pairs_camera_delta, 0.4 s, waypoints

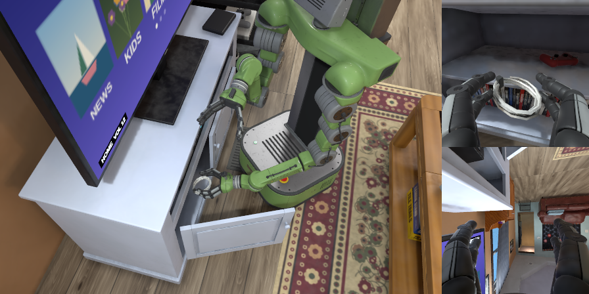R -3 -67 1251, -42 89 -19, 90 37 -24, 126, tips 18 -74 147, 18 74 147, -18 74 147, -18 -74 147. L -86 167 1646, -97 6 24, 8 -83 55, 68, tips 18 42 146, 18 -42 147, -18 -47 147, -18 47 146. Camera 1821, 0 -56 -83

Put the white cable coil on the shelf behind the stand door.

R: position x=+0 y=+0 z=+0 rotation rx=+0.0 ry=+0.0 rz=+0.0 thumb thumb_x=+0 thumb_y=+0 thumb_z=+0 middle middle_x=+0 middle_y=+0 middle_z=+0 ring ring_x=+0 ring_y=+0 ring_z=+0 | L: position x=-101 y=+9 z=+28 rotation rx=-0.4 ry=+0.1 rz=-0.1 grip=+1 thumb thumb_x=+0 thumb_y=+0 thumb_z=+1 index index_x=+0 index_y=+0 index_z=+0 middle middle_x=+0 middle_y=+43 middle_z=-10 ring ring_x=+0 ring_y=-43 ring_z=-10
